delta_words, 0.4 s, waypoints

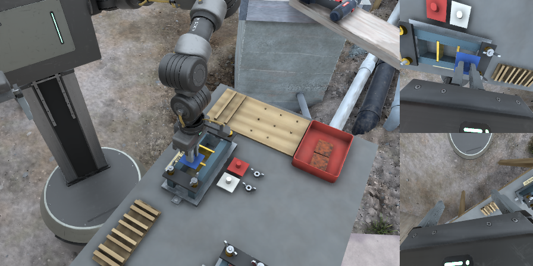R -452 579 513, 0 100 0, 85 0 53, 110. L -16 749 553, 0 100 0, -51 0 -86, 14. Base. Camera 1716, 1 76 64, 100 -1 0

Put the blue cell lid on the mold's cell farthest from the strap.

R right 0 L left 2 down 30 away 1 tipaway 0 close 14
